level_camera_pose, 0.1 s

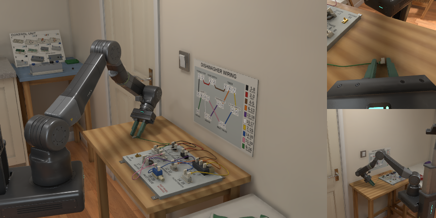R -140 706 1629, -36 68 -63, -87 0 49, 26. Base. Camera 723, 0 34 94, 100 1 0
R465676657464568437413500549026 B500500500

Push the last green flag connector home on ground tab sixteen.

R465677657464568437413500549000
